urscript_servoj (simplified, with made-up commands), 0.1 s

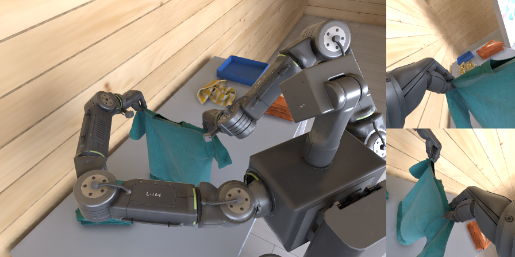R joints 146 -7 -101 115 88 -77 125, 353 135 365, 25 5 -97, 97 -2 25, 0, tips 13 32 106, 18 42 106, 5 41 106, -10 38 102, -23 40 92. L joints 114 69 -106 89 139 -49 -38, 564 280 364, 15 -39 -91, -65 66 -38, 0, tips 8 -36 104, 18 -39 104, 3 -43 108, -11 -38 102, -24 -40 92. Torso joints 742. Base. Camera -223 419 981, 68 -28 -68, -42 -91 -5
right: servoj([2.5506, -0.1266, -1.7583, 2.0124, 1.5395, -1.3408, 2.1871])
right: rq_move(255)
right: set_thumb([0.013, 0.032, 0.106])
right: set_index([0.018, 0.042, 0.106])
right: set_middle([0.005, 0.041, 0.106])
right: set_ring([-0.010, 0.038, 0.102])
right: set_little([-0.023, 0.040, 0.092])
left: servoj([1.9903, 1.1965, -1.8550, 1.5470, 2.4302, -0.8590, -0.6701])
left: rq_move(255)
left: set_thumb([0.008, -0.036, 0.104])
left: set_index([0.018, -0.039, 0.104])
left: set_middle([0.003, -0.043, 0.108])
left: set_ring([-0.011, -0.038, 0.102])
left: set_little([-0.024, -0.040, 0.092])
set_torso([0.742])
set_base([0.000, 0.000, 0.0000])

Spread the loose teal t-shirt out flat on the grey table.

right: servoj([2.4812, -0.0979, -1.8165, 2.0651, 1.4716, -1.3575, 2.2166])
right: set_thumb([0.018, 0.068, 0.085])
right: set_index([0.015, 0.021, 0.094])
right: set_middle([0.004, 0.030, 0.100])
left: servoj([1.9640, 1.1296, -1.9078, 1.5491, 2.4278, -0.7594, -0.6757])
left: rq_move(254)
left: set_thumb([0.017, -0.067, 0.086])
left: set_index([0.015, -0.023, 0.096])
left: set_middle([0.004, -0.029, 0.099])
left: set_little([-0.023, -0.040, 0.092])
set_base([0.000, 0.000, -0.0003])
